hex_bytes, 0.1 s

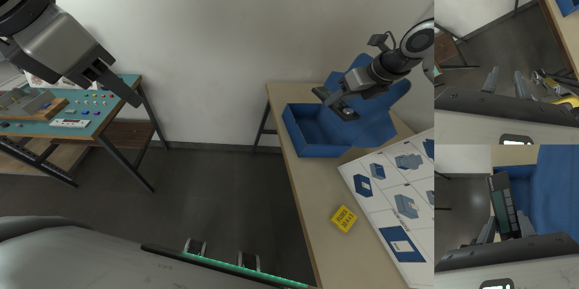R 378 271 391, -2 91 41, 99 -5 16, 45. L -153 139 221, 20 91 35, 74 10 -67, 33. Base. Head 12 52. Camera 1292, 0 78 62, 100 0 0

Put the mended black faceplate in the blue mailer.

8068279287CD7F185FACA800800800800800800B3F800800800800800
